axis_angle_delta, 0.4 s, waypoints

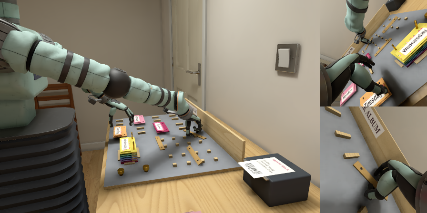R 662 -50 10, 4 -5 -100, 95 32 3, 15, tips 14 20 91, 14 59 91, 5 36 62. L 353 8 88, 0 0 -100, -99 12 0, 67, tips 13 1 104, 18 -79 105, 4 -79 105. Base. Camera 271 -861 392, 27 93 -27, 96 -29 -4

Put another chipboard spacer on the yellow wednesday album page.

right position: 0.0 0.0 -0.1; rotation: -0.32 0.13 -0.94 0.1; gripper: 1.6; thumb: 0.0 -0.1 0.0; index: 0.0 0.1 0.0; middle: 0.0 0.0 -0.1
left position: -0.1 7.5 -2.8; rotation: -0.26 0.19 0.95 0.5; gripper: 6.7; thumb: 0.0 0.0 0.0; index: 0.0 0.0 0.0; middle: 0.0 0.0 0.0
base: 0.0 0.0 0.0
